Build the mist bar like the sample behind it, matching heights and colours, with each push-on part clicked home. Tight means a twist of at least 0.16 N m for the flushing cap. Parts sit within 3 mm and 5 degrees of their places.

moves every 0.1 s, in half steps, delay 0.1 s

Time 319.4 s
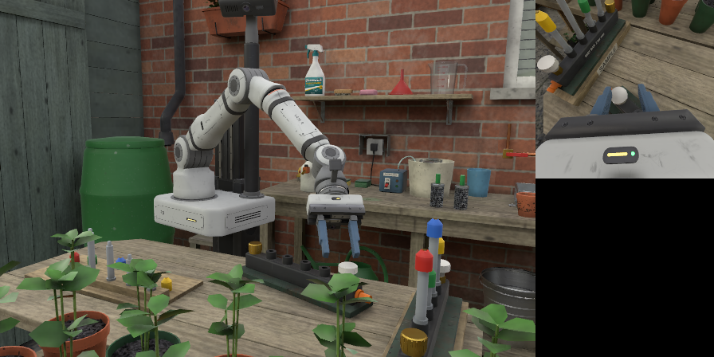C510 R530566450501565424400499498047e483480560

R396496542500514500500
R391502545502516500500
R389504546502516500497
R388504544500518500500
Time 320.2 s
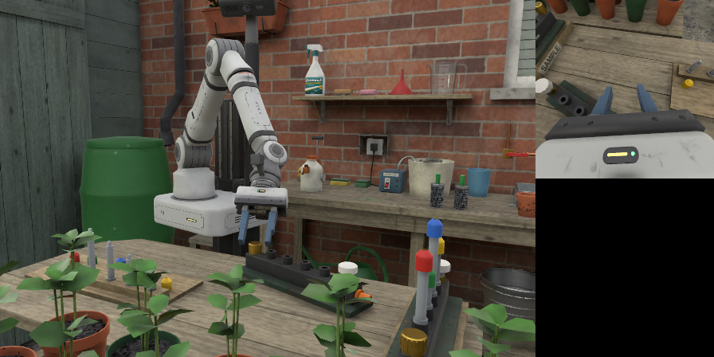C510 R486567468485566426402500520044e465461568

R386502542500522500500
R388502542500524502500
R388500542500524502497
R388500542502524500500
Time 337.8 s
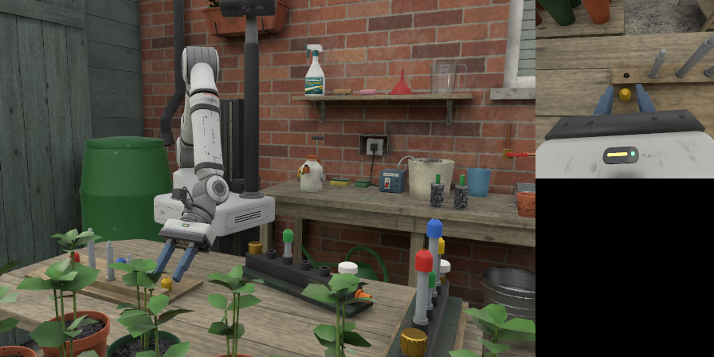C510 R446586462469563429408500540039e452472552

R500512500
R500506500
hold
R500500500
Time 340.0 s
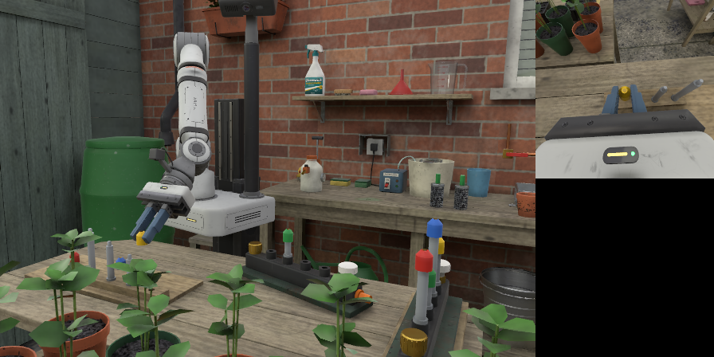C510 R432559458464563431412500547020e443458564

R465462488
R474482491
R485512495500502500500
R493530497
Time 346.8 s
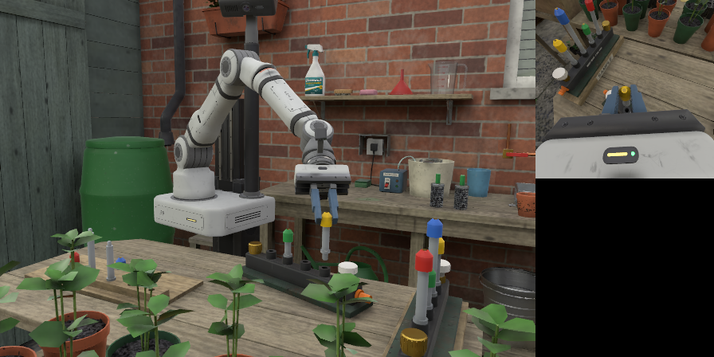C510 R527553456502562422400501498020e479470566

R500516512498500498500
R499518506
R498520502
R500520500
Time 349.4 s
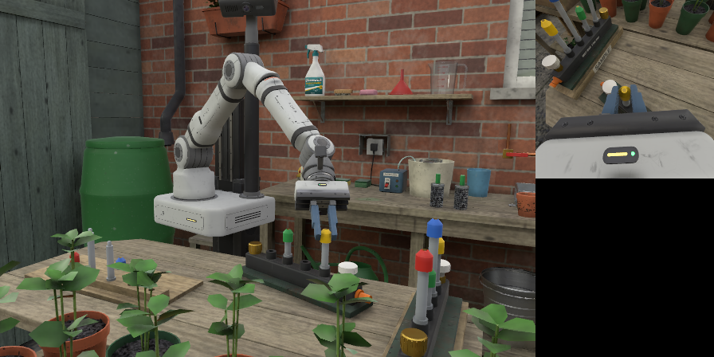C510 R527561457501563422400500498022e481473565

hold
hold
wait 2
R500490500
R498478500
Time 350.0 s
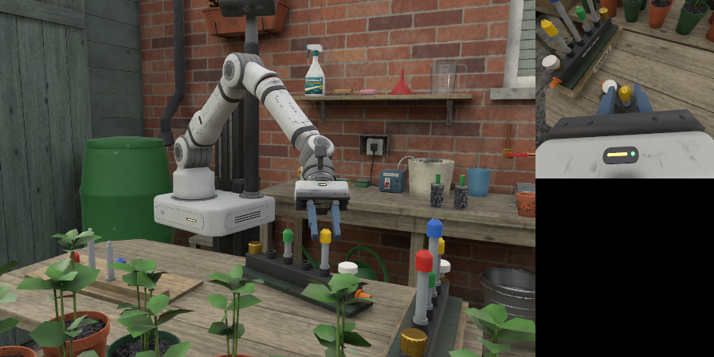C510 R527561457501563422400500498033e481472565

R494466503
R483464505
R460472514500502500500
R435486523500506500500
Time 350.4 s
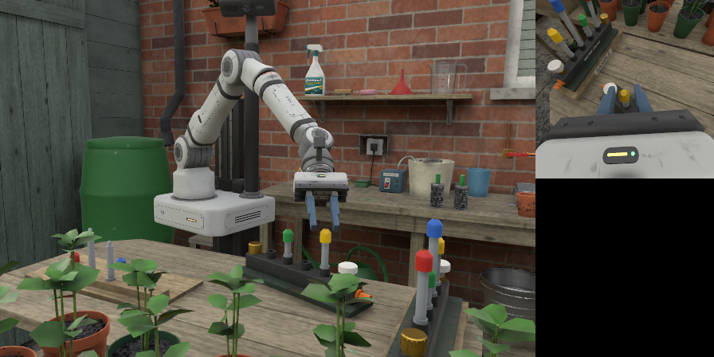C510 R525554458501563422400500498033e477468568

R412498531500510500500
R399504537502514500500
R389510539502514500500
R388514542502516500500
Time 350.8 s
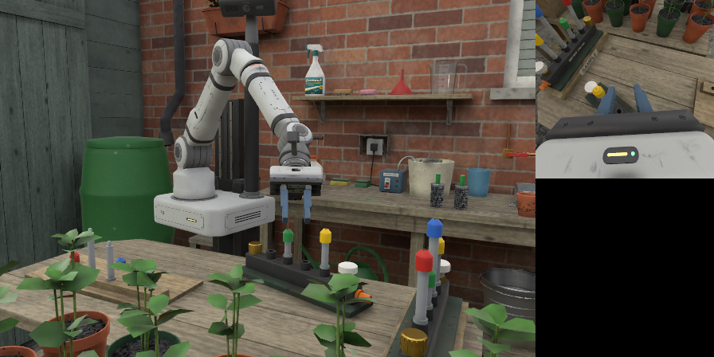C510 R507554464496563423400500506033e469459572

R387518540500516500500
R387518540500518502503
R387516540502518502500
R387514540502518500500
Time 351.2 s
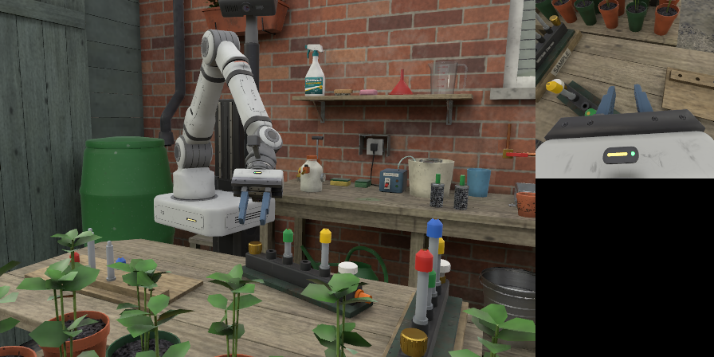C510 R484558472487563424401500517036e461454575

R387516540502520500500
R387516540502522500500
R387514536502522500500
R385514536502522500500
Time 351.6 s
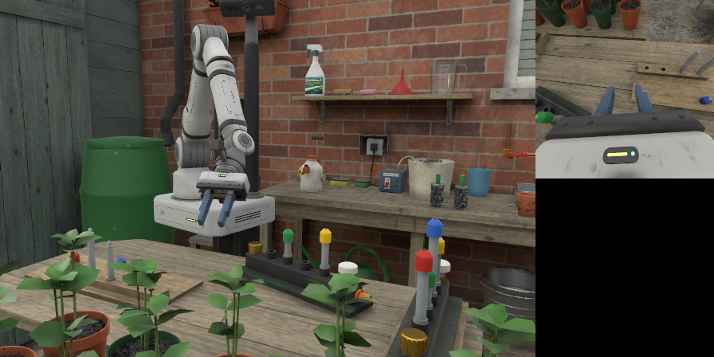C510 R462561480477564427405501530036e452450577

R385514536502524502500
R387512536502524502500
R387512536500524500500
R385512536500524500503
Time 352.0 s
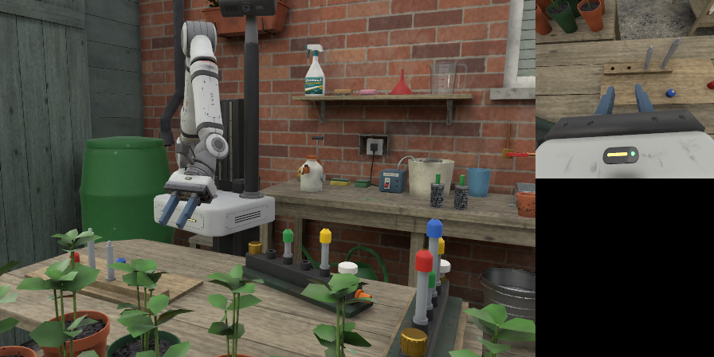C510 R438563487466565432411500545036e445448578

R385512538502526500500
R387510538502528500500
R387512538500528500500
R387514538500526500500
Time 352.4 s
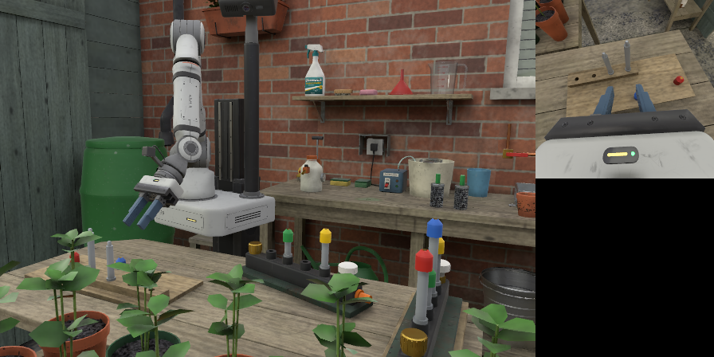C510 R415566495455566440420501560039e436448578

R387516538502526500500
R391516537502526500500
R402520533500524500500
R417524526500520500500
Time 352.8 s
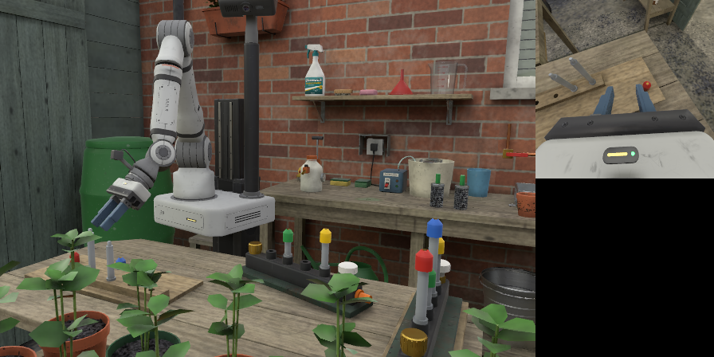C510 R392569502446567449432501573039e428449576

R445530519
R469534510
R489530504
R496524501
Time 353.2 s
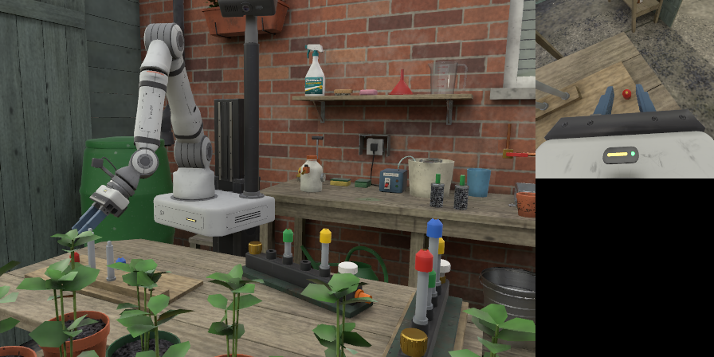C510 R382576505442567453437501578039e423453571

R500512500
R500506502
hold
hold
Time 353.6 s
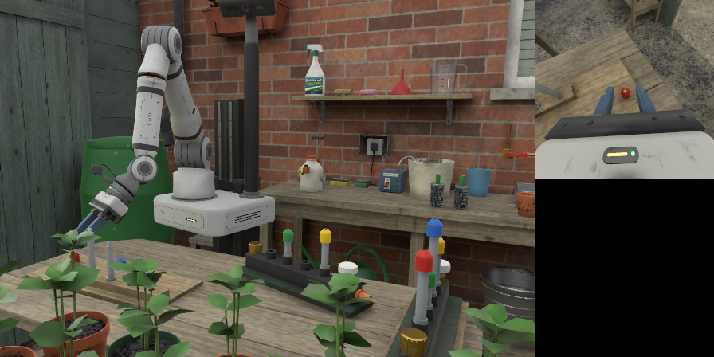C510 R382578505442567453437501578039e423454569

hold
R497506496
R495516495500502502500
R490532492
R488540490
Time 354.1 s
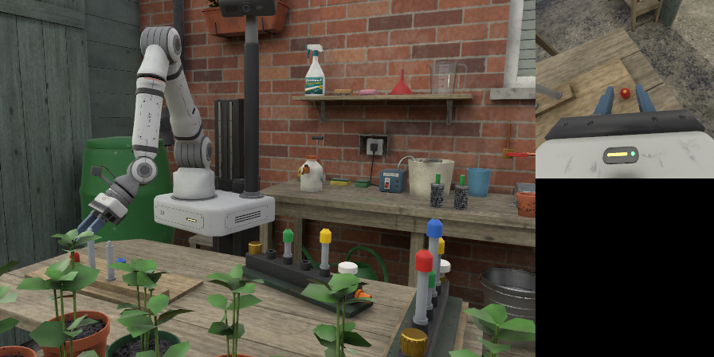C510 R381580505441566453438500578039e422456566

R488538490
R493532493
R497524496
R500516498
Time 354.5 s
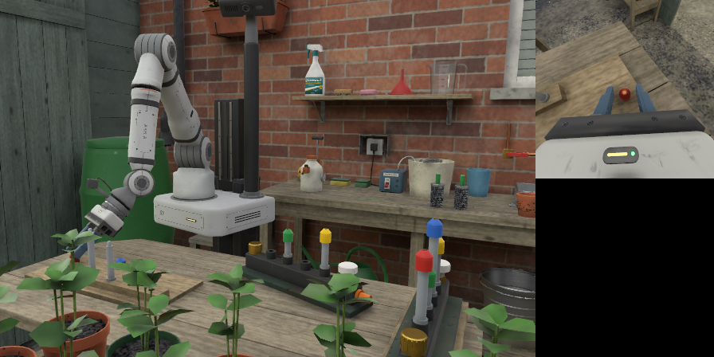C510 R379588503441566453438500578039e420462560

R500506500
hold
hold
R500500500500500500461
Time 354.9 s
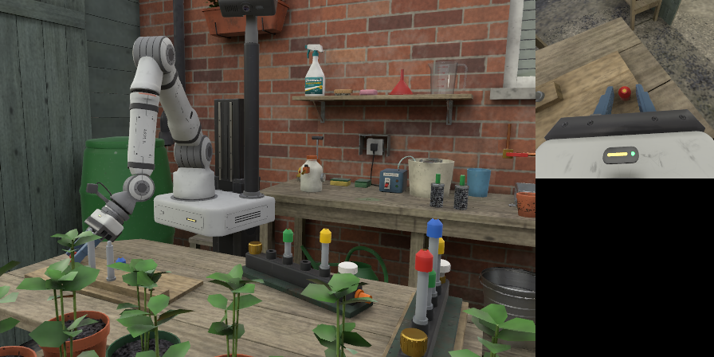C510 R379589503441566453438500578039e420462560

hold
hold
hold
hold
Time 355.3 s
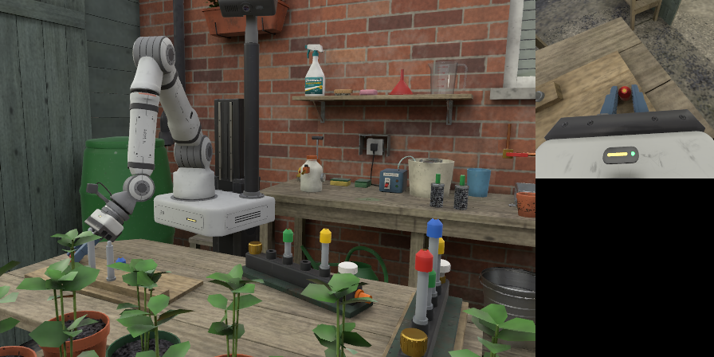C510 R379589503441566453438500578021e420462559

hold
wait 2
R500488500
R500476500
R504456497
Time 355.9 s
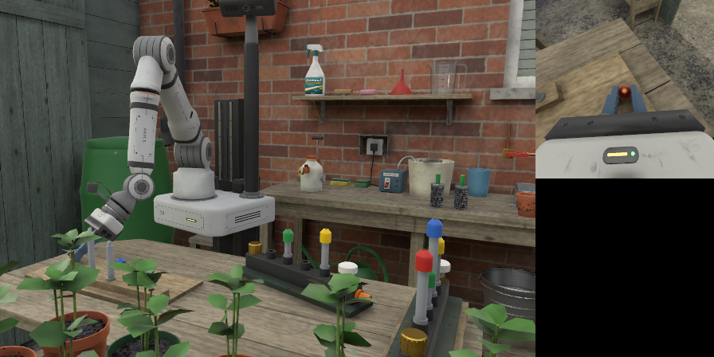C510 R379587503441566453438500578021e420461561

R510442490500498500500
R527430470502492500500
R544426453500486500500
R557426436500484500500
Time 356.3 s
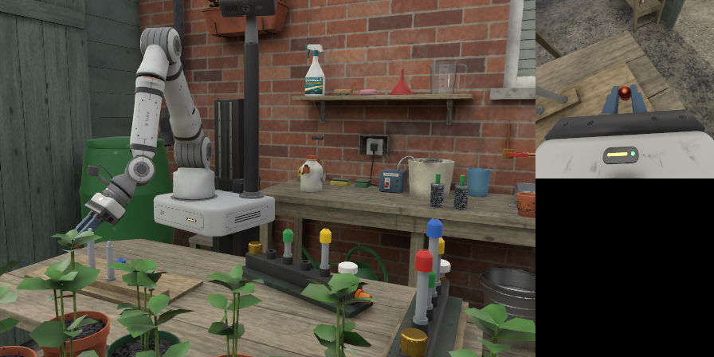C510 R384574498444566451434500575021e424453570

R562428431500482500500
R565432427500482500500
R565434427500482500500
R565438423500482500500
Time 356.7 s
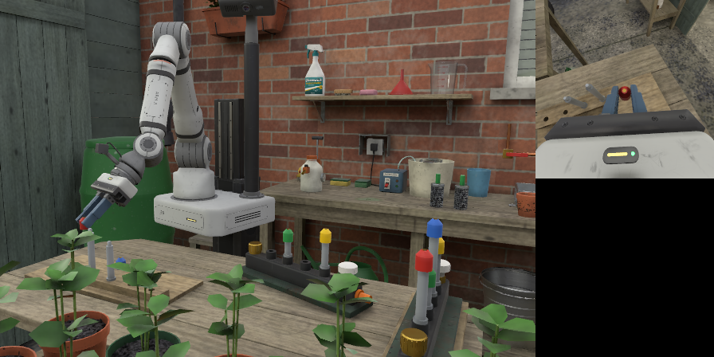C510 R397560483450566445425499567021e430449575

R562442421500482498500
R556452422500484498500
R550464429500488500500
R540482442500492500500
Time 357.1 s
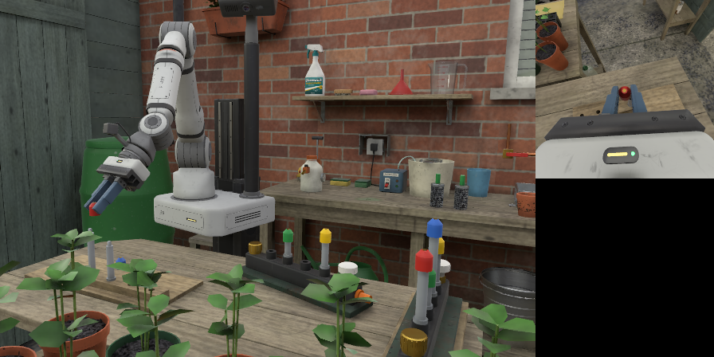C510 R409550468456567440419500558021e434450574

R528498456498494500500
R516520477
R508534490
R502534498
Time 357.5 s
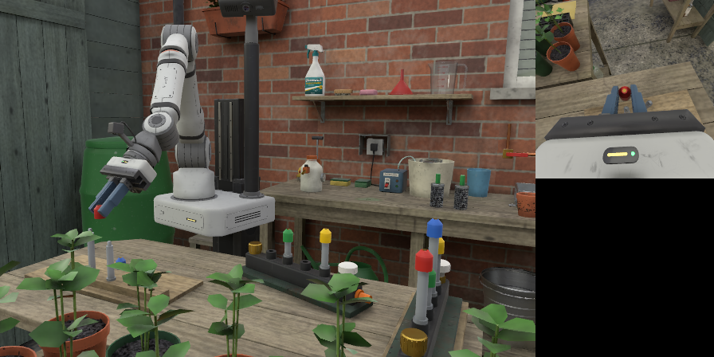C510 R413553462458566438417500556021e435454569

R500524500
R498514502
hold
hold
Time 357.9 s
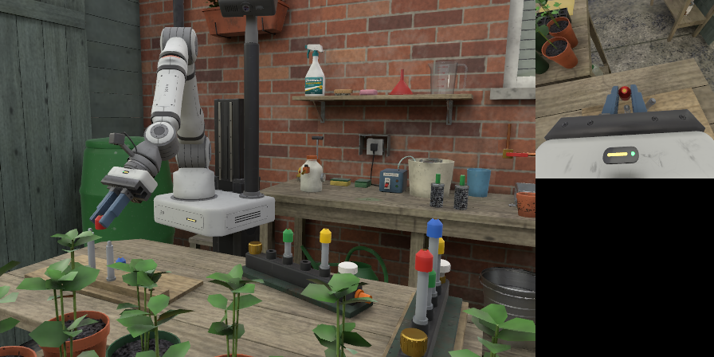C510 R413556462458566438417500556021e435455567

R500500500
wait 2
R506510511
R512520520
R514526520
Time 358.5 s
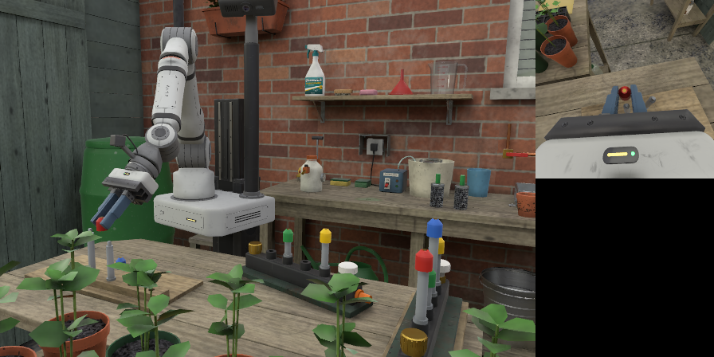C510 R414558464458566438417500556021e436455567

R509526513
R503524506
R502520502
R500520502502500500500
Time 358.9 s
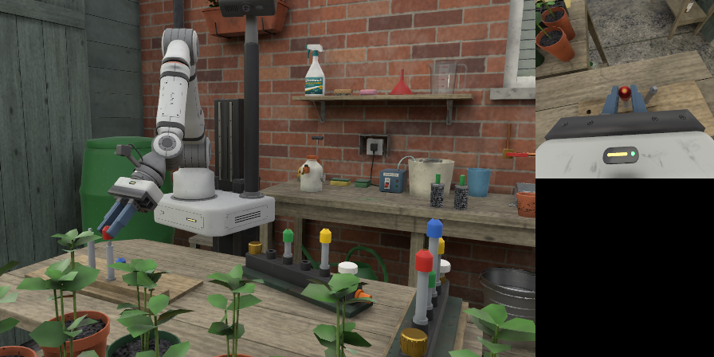C510 R415563465458566438417500556021e437456565

R500522500
R500524500502500498500
R500532500504500497500
R498538500506500497500
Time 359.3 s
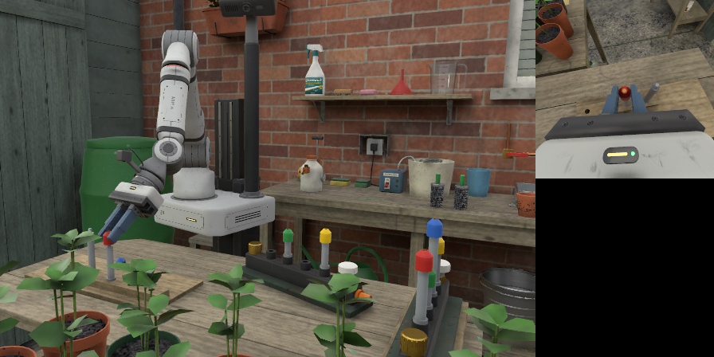C510 R415566465458566438417500556021e437458563

R498546500507500497500
R498540500
hold
hold
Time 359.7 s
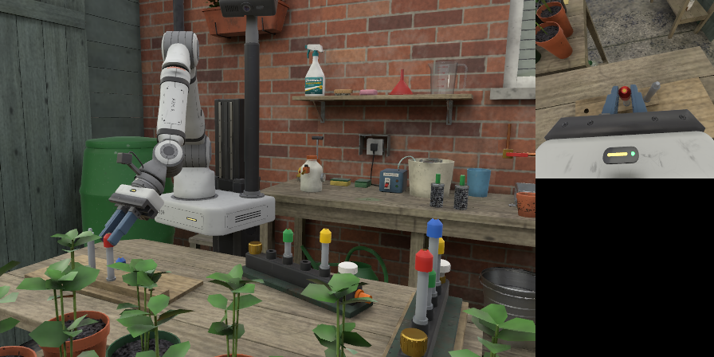C510 R415567465458566438417500556021e437459562

R498528500506500497500
R498516500504500499500
R500508500
R500500500502500500500
